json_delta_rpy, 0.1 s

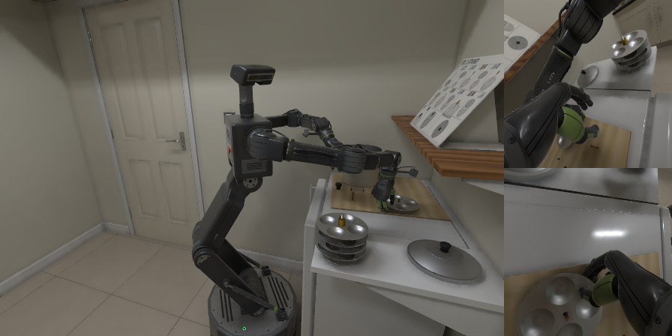R 616 -242 882, 52 18 -84, -79 -26 -55, 17, tips 15 31 124, 23 63 125, 6 63 125, -10 40 66, -21 39 60. L 400 -140 1051, 7 -18 -98, -21 96 -19, 38, tips 15 -20 124, 24 -73 125, 7 -74 125, -10 -40 66, -21 -40 59. Base. Camera -177 -1122 1450, 18 93 -34, 98 -20 -4

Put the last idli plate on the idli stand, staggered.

{"right": {"position": {"x": -0.2, "y": -0.8, "z": 1.4}, "rotation": {"roll": 1.3, "pitch": -3.5, "yaw": 0.0}, "grip": 0.17}}
